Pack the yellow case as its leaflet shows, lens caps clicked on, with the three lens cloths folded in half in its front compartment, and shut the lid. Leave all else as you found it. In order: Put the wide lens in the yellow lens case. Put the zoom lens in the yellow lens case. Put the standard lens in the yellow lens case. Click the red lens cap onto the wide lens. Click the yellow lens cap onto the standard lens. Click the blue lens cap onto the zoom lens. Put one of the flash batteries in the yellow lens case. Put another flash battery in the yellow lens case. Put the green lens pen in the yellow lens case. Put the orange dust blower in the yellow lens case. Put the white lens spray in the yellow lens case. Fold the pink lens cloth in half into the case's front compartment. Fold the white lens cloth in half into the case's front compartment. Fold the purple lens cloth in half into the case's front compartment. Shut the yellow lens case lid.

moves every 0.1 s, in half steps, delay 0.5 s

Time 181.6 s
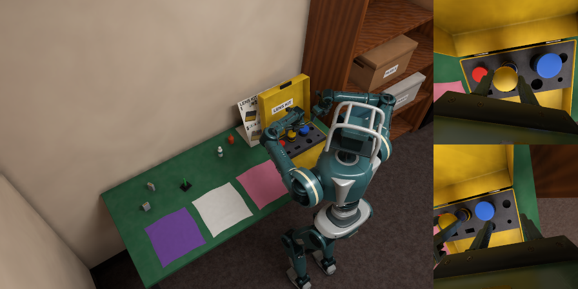C550 R629898631490598517585500552060e708847605 L592912615497598519599500515050e548839547

hold
hold
hold
L502502501
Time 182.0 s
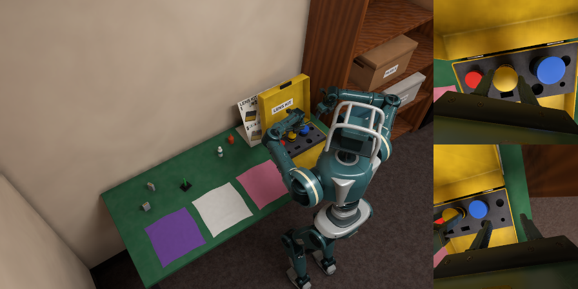C550 R634895633490598517585500552060e712846603 L592916617497598519599500515050e551842548

L504508501
L504512501
L502512501
L500512500
L500514500
L500516500
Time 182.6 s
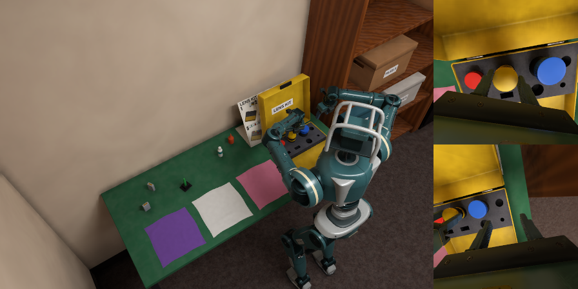C550 R635895633490598517585500552060e712846602 L593917617497598519599500515050e551842548

L500516500
L500512500
L499514497500498500500
L501514498
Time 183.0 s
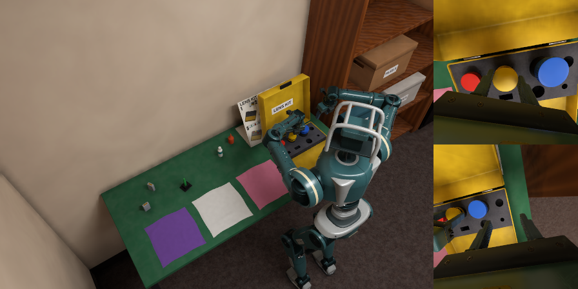C550 R635895633490598517585500552060e712846602 L593919617497598520599500515050e552844548

hold
hold
L499506497
L499498497
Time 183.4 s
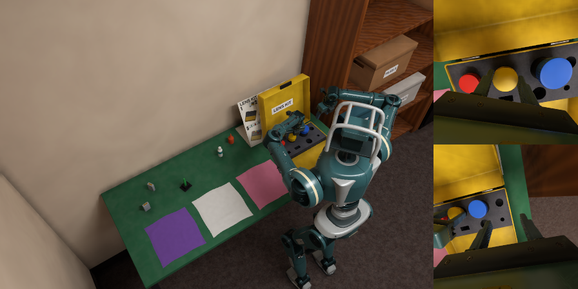C550 R635895632490598517585500552060e712846602 L593921617497598520599500515050e552845548

L501490498
L501484498
L501486498
L498494499
hold
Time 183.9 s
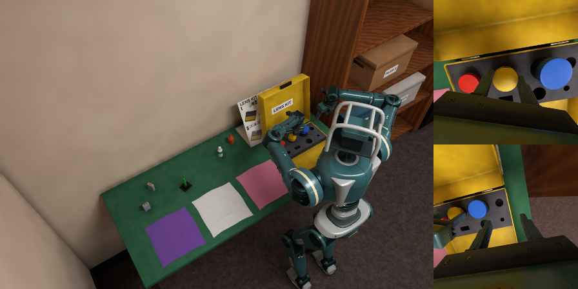C550 R635895633490598517585500552060e712846602 L593921617497598520599500516050e552845548

hold
L501506498
L501512498
L499510497
